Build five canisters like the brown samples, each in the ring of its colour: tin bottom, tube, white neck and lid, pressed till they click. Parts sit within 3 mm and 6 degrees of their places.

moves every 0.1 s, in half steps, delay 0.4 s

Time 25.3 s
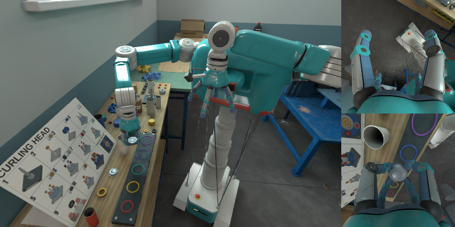C535 R459635389501600500587499451036t500476623i525500623m500526623r475500622e449567459 L533578377500600501412500547126t500573623i573500623m500427623r427500623e603539361

R503534488498498502500
R500524498498498502500
R502514500
R502506502
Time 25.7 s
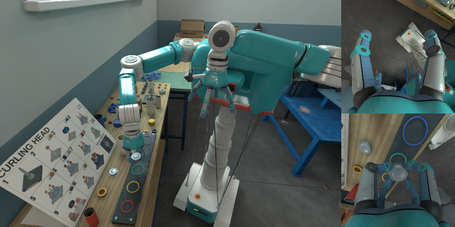C535 R464644374501600500593499462036t500476623i525500623m500526623r475500622e458574444 L533578377500600501412500547126t500573623i573500623m500427623r427500623e603539361

hold
R500498502
hold
hold
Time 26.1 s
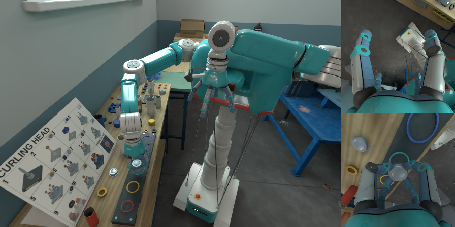C535 R465650372500600499593499464036t500476623i525500623m500526623r475500622e460577442 L533578377500600501412500547126t500573623i573500623m500427623r427500623e603539361

R501510506502500500500
R500524512
R501530510
R499528506
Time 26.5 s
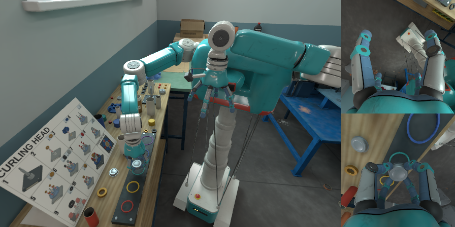C535 R465651372500600499593499464036t500476623i525500623m500526623r475500622e460578442 L533578377500600501412500547126t500573623i573500623m500427623r427500623e603539361

R500520502
R502512502
R502506502500496500500
R500502502500490500500
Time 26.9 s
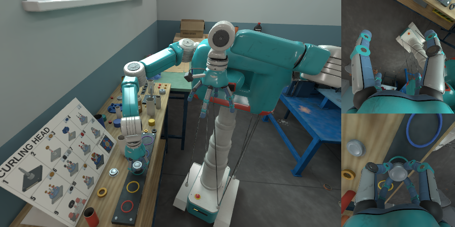C535 R465655374500600500593500464036t500476623i525500623m500526623r475500622e460580442 L533578377500600501412500547126t500573623i573500623m500427623r427500623e603539361

R500500502500486500500
R502500502500484500500
R502500500500486500500
R502500500500488500500
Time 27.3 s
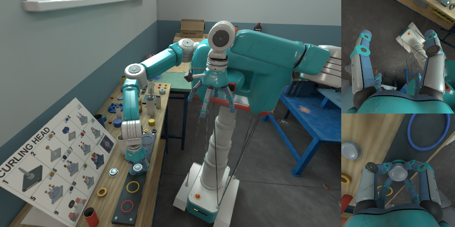C535 R465659374500600500593500464036t500476623i525500623m500526623r475500622e461582442 L533578377500600501412500547126t500573623i573500623m500427623r427500623e603539361

hold
hold
R500498500
hold
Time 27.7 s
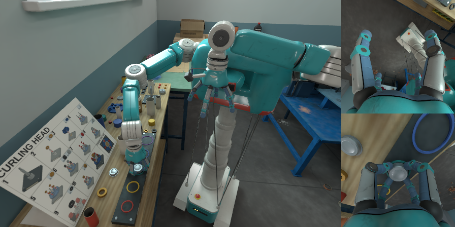C535 R464659374500600500597500474037t500475623i525500622m500526623r475500622e461582442 L533578377500600501412500547126t500573623i573500623m500427623r427500623e603539361

hold
R502498502
hold
R500498500
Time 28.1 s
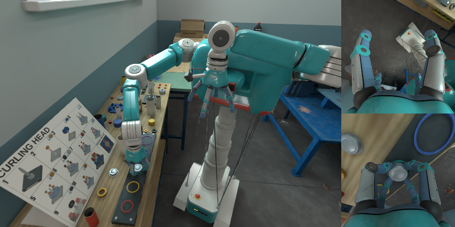C535 R464659374500600501597500478037t500475623i525500622m500526623r475500622e461582442 L533578377500600501412500547126t500573623i573500623m500427623r427500623e603539361

hold
Ri492499498r507499498
Ri492499498r507499498
R502498502t500503499i496500499m500496499r503500499
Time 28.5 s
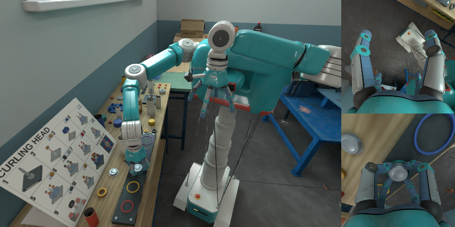C535 R464659374500600500597500478037t500475623i525500622m500526623r475500622e461582442 L533578377500600501412500547126t500573623i573500623m500427623r427500623e603539361

Rt500499500i500500499m500501500r499500500
R502498502t500498500i502500500m500502500r498500500
R502496502t500497500i503500500m500503500r497500500
Rt500496500i504500500m500504500r496500500
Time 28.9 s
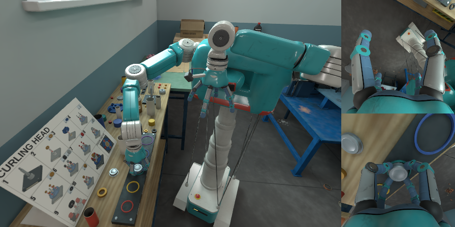C535 R464659374500600501597500478037t500475623i525500622m500526623r475500622e461582442 L533578377500600501412500547126t500573623i573500623m500427623r427500623e603539361

Rt500491500i509500500m500510500r491500500
Rt500492500m500511500
Rt500494500r493500500
Ri503500500m500503500r496500500
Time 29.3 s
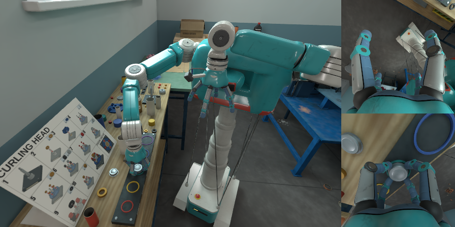C535 R464659374500600500597500478040t500474623i527500622m500527623r474500622e461582442 L533578377500600501412500547126t500573623i573500623m500427623r427500623e603539361

R500492502r498500501
R500488502
R502476502
R502462502
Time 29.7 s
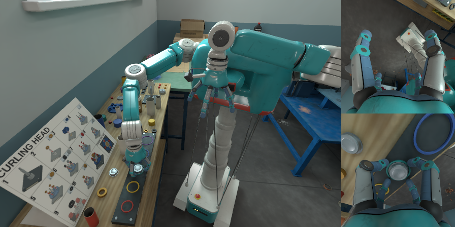C535 R465659374500600501597500478057t500465623i534500623m500536623r466500622e461582442 L533578377500600501412500547126t500573623i573500623m500427623r427500623e603539361

R499444506500502500500i501500501
R498428512500504500500
R492420531502506500500
R485416555502510500500
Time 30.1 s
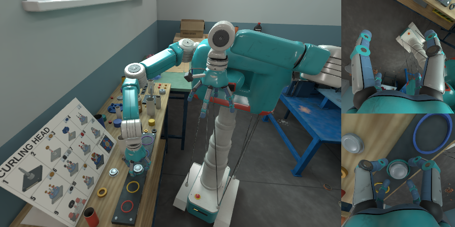C535 R464658374500600501597500478061t500464623i536500623m500538623r463500623e460581442 L533578377500600501412500547126t500573623i573500623m500427623r427500623e603539361

R480428576500516500500
R476444592500520500500
R473466601500522500500
R471478603500524500500
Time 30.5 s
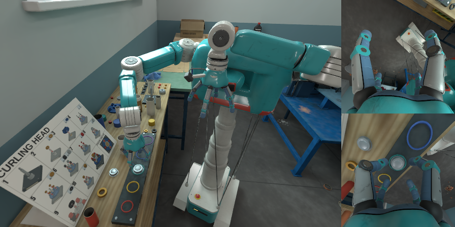C535 R464643377500600501597500475061t500464623i537500623m500538623r463500623e456573446 L533578377500600501412500547126t500573623i573500623m500427623r427500623e603539361

R471490605500524498500
R470494607500524498500
R470498607500524500500
R470502607500524500500
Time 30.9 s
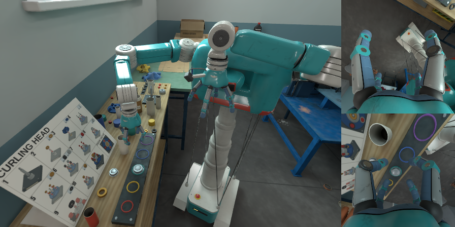C535 R459632393500600501593501464061t500464623i537500623m500538623r463500623e446564465 L533578377500600501412500547126t500573623i573500623m500427623r427500623e603539361

R474504597500520500500
R475506584502518500500
R482510564502514498500
R488514547500510498500
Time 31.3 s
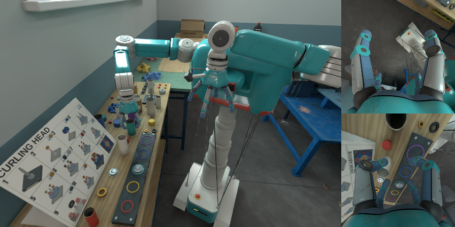C535 R452630418500600500584500445061t500464623i537500623m500538623r463500623e443559488 L533578377500600501412500547126t500573623i573500623m500427623r427500623e603539361

R493514527500506500500
R496512514
R499510504
hold
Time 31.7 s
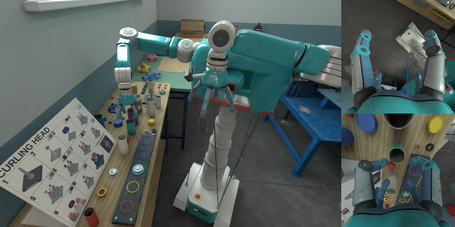C535 R447632437500600501576500435061t500464623i537500623m500538623r463500623e445554504 L533578377500600501412500547126t500573623i573500623m500427623r427500623e603539361

R500500500
hold
hold
R502514500i498500499r501500499
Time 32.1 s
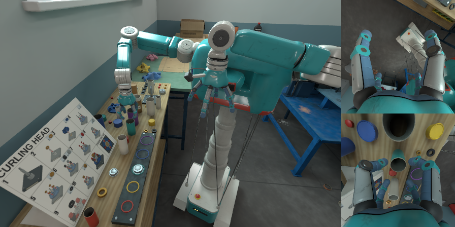C535 R446635440500600501574500433061t500464623i537500623m500538623r463500623e445553507 L533578377500600501412500547126t500573623i573500623m500427623r427500623e603539361

R502530498t500504499i493500498m500494499r507500498
R502544500t500501500i499500500m500498500r501500500
R502550500t500503500i496500500m500496500r504500500
R502542500t500499501i502500501m500501501r498500501
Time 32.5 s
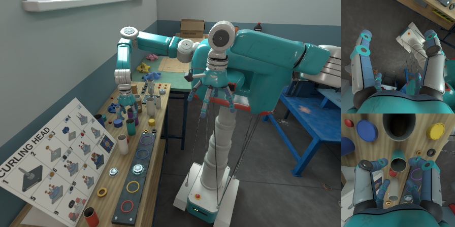C535 R446635440500600501574500433061t500464623i537500623m500538623r463500623e445554506 L533578377500600501412500547126t500573623i573500623m500427623r427500623e603539361

R500530500
R500518502e499504494
R502510502t500499500
hold
